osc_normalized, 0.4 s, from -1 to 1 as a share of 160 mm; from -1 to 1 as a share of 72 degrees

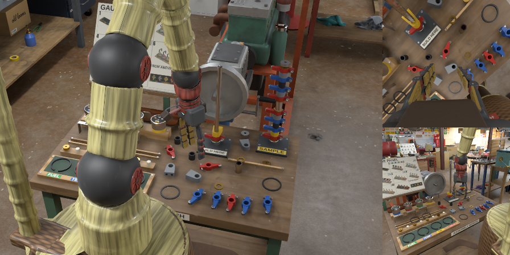R 524 12 893, 10 -7 -99, -58 -81 0, 63. Camera -550 -412 1806, 75 31 -59, 39 -92 2

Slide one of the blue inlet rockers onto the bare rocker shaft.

[-0.438, -0.219, -0.116, 0.031, 0.067, 0.288, 0.05]
